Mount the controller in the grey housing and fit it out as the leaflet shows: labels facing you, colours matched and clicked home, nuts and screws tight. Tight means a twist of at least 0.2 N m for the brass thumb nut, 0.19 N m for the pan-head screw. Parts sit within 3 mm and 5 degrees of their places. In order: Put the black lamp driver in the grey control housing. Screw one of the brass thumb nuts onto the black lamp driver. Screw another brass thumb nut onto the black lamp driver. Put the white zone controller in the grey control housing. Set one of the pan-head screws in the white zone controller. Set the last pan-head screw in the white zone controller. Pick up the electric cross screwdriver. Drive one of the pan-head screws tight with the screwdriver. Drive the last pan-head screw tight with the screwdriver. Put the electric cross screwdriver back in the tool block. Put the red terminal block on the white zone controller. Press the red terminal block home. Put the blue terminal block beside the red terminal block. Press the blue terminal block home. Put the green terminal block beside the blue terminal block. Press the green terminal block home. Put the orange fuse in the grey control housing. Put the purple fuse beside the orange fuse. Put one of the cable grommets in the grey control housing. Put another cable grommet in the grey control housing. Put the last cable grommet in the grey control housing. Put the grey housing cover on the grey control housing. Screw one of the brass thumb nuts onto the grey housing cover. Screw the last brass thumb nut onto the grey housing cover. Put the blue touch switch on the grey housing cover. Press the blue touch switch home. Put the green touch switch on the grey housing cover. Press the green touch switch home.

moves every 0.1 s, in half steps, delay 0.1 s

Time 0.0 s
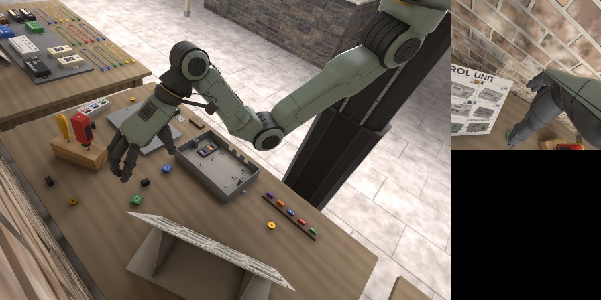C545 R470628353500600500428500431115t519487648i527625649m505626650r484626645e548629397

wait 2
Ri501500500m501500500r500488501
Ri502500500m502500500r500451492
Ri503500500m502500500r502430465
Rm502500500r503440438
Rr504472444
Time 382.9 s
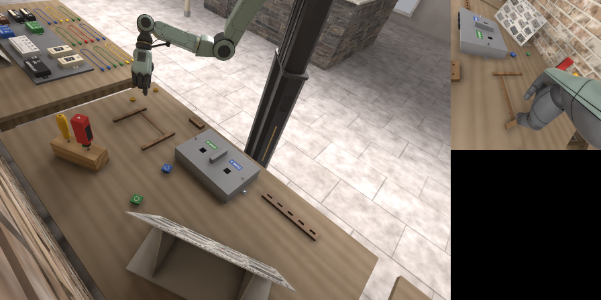C545 R433676501501600499497499400021t519528648i520584650m508552589r487548579e514630537

R416512569502524502500
R421528564500522502500
R441556549500516502500
R462576533502510502500
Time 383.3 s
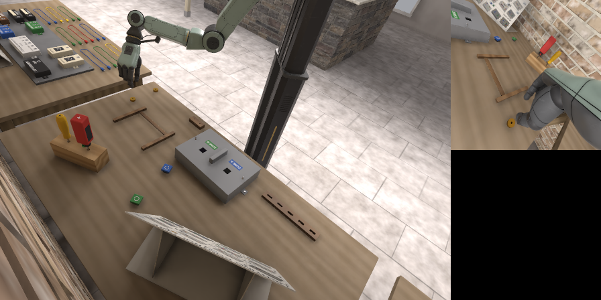C545 R415680516501600499481499402022t519527648i520584650m508552589r487548579e503625542

R482574514503506504500
R496558503
R502534500
hold
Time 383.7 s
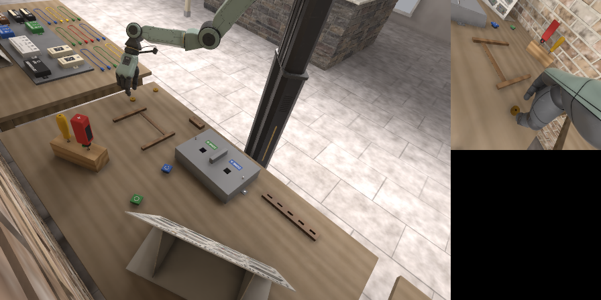C545 R412695519501600500477500403022t519527648i520584650m508552589r487548579e498623543

hold
hold
hold
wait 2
R500518500
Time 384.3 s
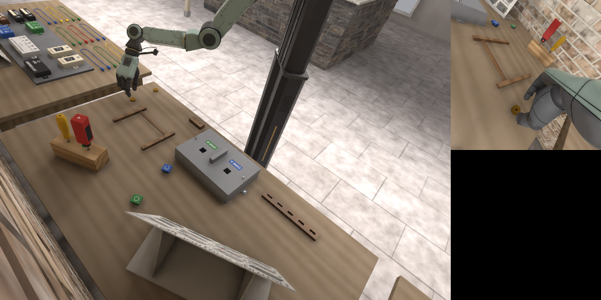C545 R412695519500600500477500403022t519527648i520584650m508552589r487548579e499623543

R500536500
R500538500
R498530500
R500524500
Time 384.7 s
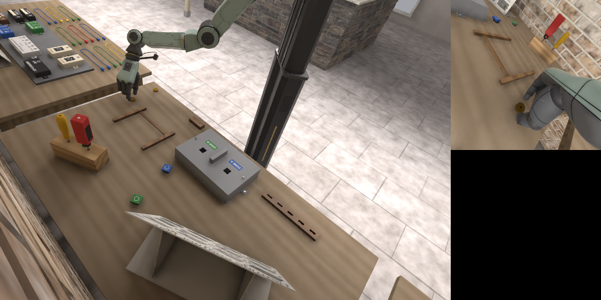C545 R412702519500600500477500403022t519527648i520584650m508552589r487548579e497622544

R502518500
R500510500
hold
hold
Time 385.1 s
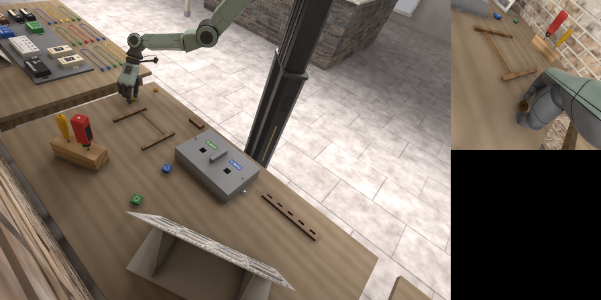C545 R412706519500600500477500403022t519527648i520584650m508552589r487548579e495621544

Rt500501500
Rt500504500i500497500
Rt500504500
Rt500504500i500497500
Rt500503500i500496500
Rt500503500
Rt500503500i500496500
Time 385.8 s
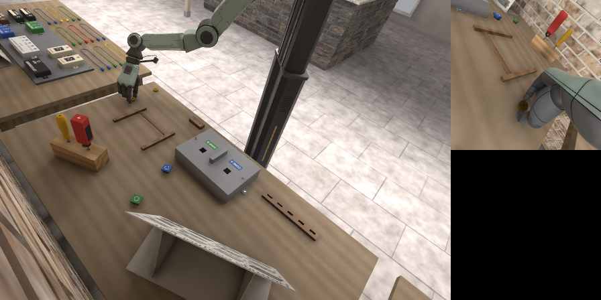C545 R412706519500600500477500403016t520532648i520582650m508552589r487548579e495621544

Rt500503500i500496500
Rt500503500i500496500
Rt500503500i501495500
Rt500499500i501495500
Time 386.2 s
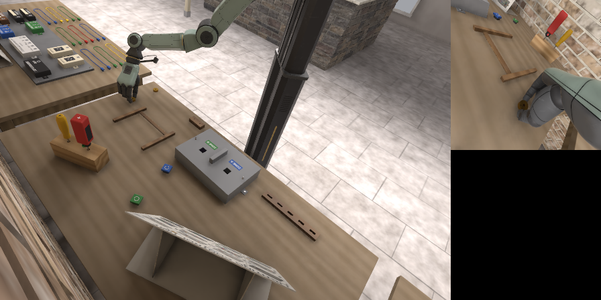C545 R412706519500600500477500403010t520535649i520578650m508552589r487548579e495621544

Rt500502499i500497499
Rt501507498i501493498m500500497r500500498
Rt501513497i501489497m500500496r500500496
Rt501513497i502489497
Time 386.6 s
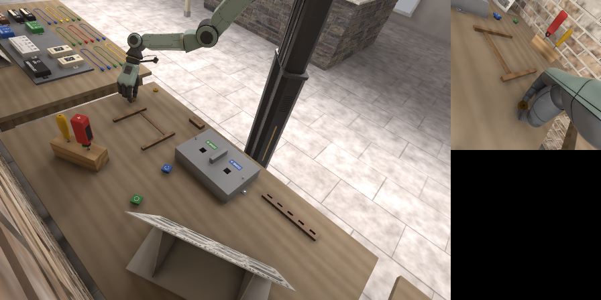C545 R412706519500600500477500403009t520536648i521576650m508552588r487548578e495621544

Ri502488497m500500496r500500496
Rm500500496r500500497
Rr500500497
Rm500500496r500501497
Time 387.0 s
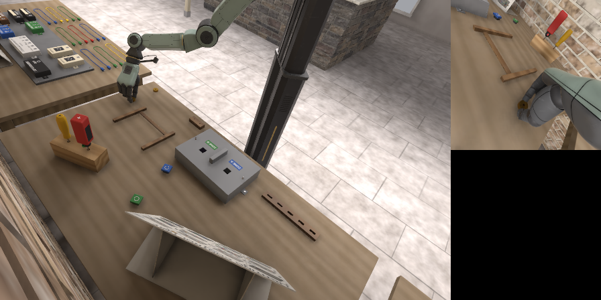C545 R412706519500600500477500403008t520537648i521576650m508552583r487548573e495621544

R502496500
R500466500t501512497m500500496r500501497
R500432498
R505412495m500501497r500501497
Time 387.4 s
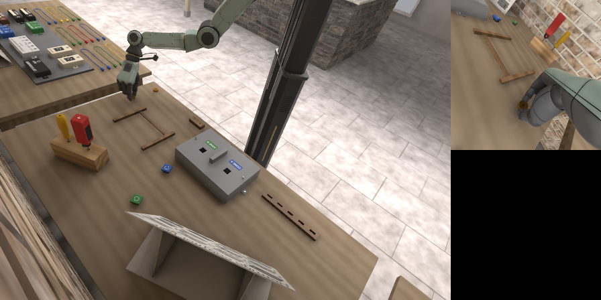C545 R412700519499600500477500403008t520537648i521576650m508552579r487550570e497622544

R514406489
R535420470500500498500
R557442449m500501499r500502499
R573466438
